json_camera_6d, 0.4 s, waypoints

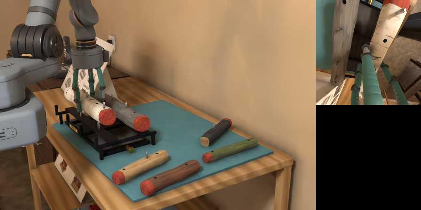R -224 2 1362, 2 94 34, 4 33 -94, 71. Base. Camera 562, -2 -95 -32
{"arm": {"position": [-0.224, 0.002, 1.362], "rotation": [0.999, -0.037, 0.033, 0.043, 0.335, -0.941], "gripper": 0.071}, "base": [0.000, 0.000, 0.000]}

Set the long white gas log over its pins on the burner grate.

{"arm": {"position": [-0.223, 0.010, 1.362], "rotation": [0.999, -0.040, 0.023, 0.035, 0.329, -0.944], "gripper": 0.062}, "base": [0.000, 0.000, 0.000]}
